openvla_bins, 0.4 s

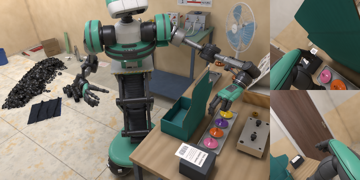R -168 28 1086, 93 31 -18, -29 34 -90, 96, tips 15 -12 123, 21 106 124, 4 106 125, -13 107 122, -28 104 102. L 378 94 954, -11 89 44, 87 -12 47, 76, tips 15 -1 125, 24 -92 126, 6 -92 125, -10 -40 66, -22 -39 60. Base. Camera 1651, -9 -82 -56

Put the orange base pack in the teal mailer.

128 128 128 128 128 128 255 128 128 128 128 128 128 128 128 128 128 128 128 128 128 128 136 163 150 142 180 120 201 128 128 128 128 128 128 128 128 128 128 128 128 128 128 128 128 128 128
